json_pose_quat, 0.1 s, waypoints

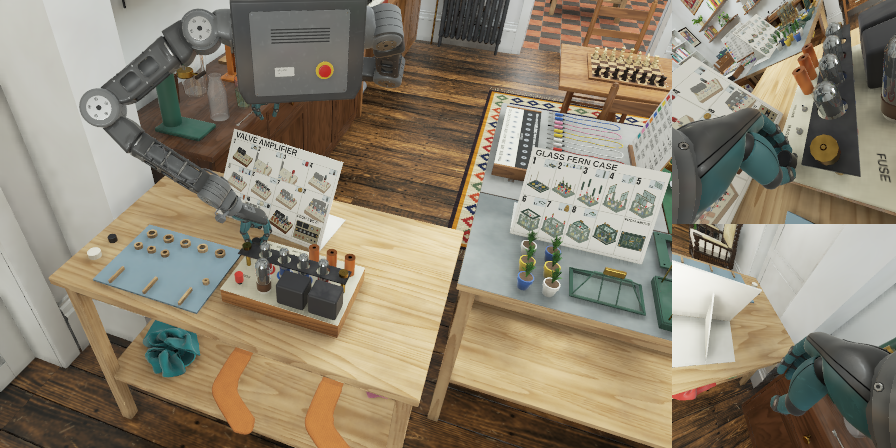R 378 76 1054, 0 -1 -100, -17 99 -1, 34, tips 15 22 125, 24 72 126, 7 71 126, -10 40 66. L -168 156 910, -1 1 -100, -14 99 2, 19, tips 15 -29 124, 24 -63 125, 7 -63 125, -11 -43 56. Base. Camera -1348 141 1936, 76 -15 -63, -17 -98 3
{"right": {"position": [0.378, 0.076, 1.054], "rotation": [0.000, 0.086, -0.996, 0.004], "gripper": 0.034, "thumb": [0.015, 0.022, 0.125], "index": [0.024, 0.072, 0.126], "middle": [0.007, 0.071, 0.126], "ring": [-0.010, 0.040, 0.066]}, "left": {"position": [-0.168, 0.156, 0.910], "rotation": [0.004, 0.072, -0.997, -0.008], "gripper": 0.019, "thumb": [0.015, -0.029, 0.124], "index": [0.024, -0.063, 0.125], "middle": [0.007, -0.063, 0.125], "ring": [-0.011, -0.043, 0.056]}, "base": [0.000, 0.000, 0.000]}

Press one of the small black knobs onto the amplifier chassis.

{"right": {"position": [0.378, 0.076, 1.053], "rotation": [0.000, 0.088, -0.996, 0.005], "thumb": [0.014, 0.022, 0.125], "ring": [-0.010, 0.041, 0.065]}, "left": {"position": [-0.168, 0.140, 0.911], "rotation": [0.004, 0.069, -0.998, -0.008], "gripper": 0.005, "thumb": [0.017, -0.051, 0.117], "index": [0.022, -0.051, 0.121], "middle": [0.006, -0.052, 0.120], "ring": [-0.010, -0.043, 0.055]}}
